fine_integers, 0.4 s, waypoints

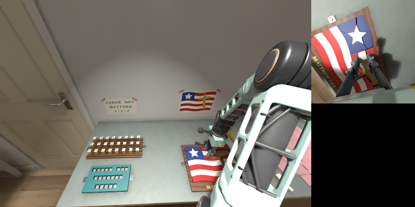R 383 -181 841, 0 0 -100, 100 -6 0, 27. Base. Camera 7 135 1491, 80 0 -60, 0 -100 0
38315,-18142,84143,22880,21516,-14,2667,0,0,0

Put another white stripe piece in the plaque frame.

38415,-17942,84043,22869,21510,-13,1689,2,-3,0
